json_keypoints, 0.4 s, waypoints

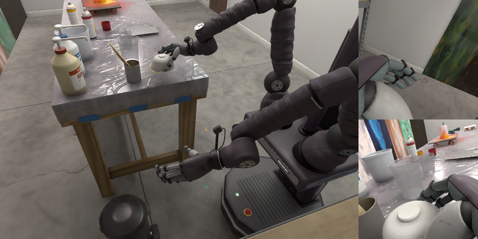R 537 -501 991, 79 -4 -61, 6 -99 15, 98, tips 15 -16 140, 21 95 141, 4 99 141, -13 97 136, -28 95 121. L 658 50 917, 38 -77 -51, -90 -44 -2, 114, tips 15 24 137, 21 -109 141, 4 -109 140, -13 -110 136, -28 -111 118. Camera 804 543 1550, -24 -71 -66, -95 32 0
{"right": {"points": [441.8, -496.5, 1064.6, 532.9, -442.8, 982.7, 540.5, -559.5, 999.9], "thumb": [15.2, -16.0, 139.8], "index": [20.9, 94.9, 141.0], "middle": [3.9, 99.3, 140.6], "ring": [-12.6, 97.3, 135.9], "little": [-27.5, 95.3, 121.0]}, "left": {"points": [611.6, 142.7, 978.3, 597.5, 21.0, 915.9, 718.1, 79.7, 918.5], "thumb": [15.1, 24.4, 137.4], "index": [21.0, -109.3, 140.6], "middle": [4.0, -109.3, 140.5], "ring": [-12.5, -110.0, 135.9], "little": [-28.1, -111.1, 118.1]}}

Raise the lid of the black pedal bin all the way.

{"right": {"points": [483.4, -410.3, 1062.3, 562.0, -347.0, 979.7, 590.2, -443.9, 995.4], "thumb": [15.0, -10.6, 141.5], "index": [20.9, 91.6, 141.1], "middle": [3.9, 97.3, 140.6], "ring": [-12.6, 96.1, 135.9], "little": [-27.5, 95.5, 120.9]}, "left": {"points": [610.0, 86.8, 890.6, 604.5, -34.6, 826.3, 720.5, 32.7, 829.3]}}
